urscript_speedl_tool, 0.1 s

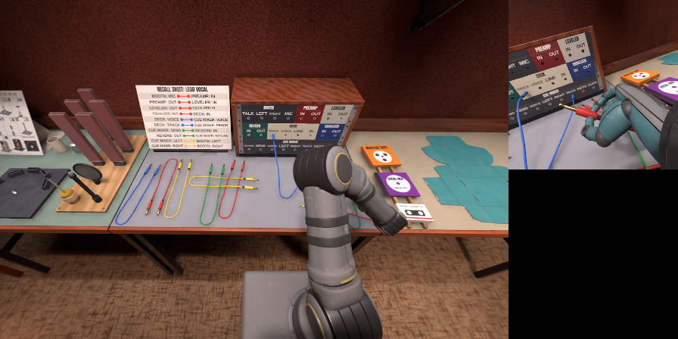R 294 574 438, -68 49 54, 62 0 79, 3, tips 15 28 90, 15 48 92, 5 38 52. Base. Head 0 49. Camera 711, 0 75 66, 100 0 0

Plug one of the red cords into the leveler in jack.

speedl(in_tool([0.149, 0.056, -0.117, -0.61, 0.67, 0.23]), a=5)
rq_move(255)
set_thumb([0.000, 0.000, 0.000])
set_index([0.000, 0.000, 0.000])
set_middle([0.000, 0.000, 0.000])
set_base([0.000, 0.000, 0.00])
set_head([0.00, 0.00])
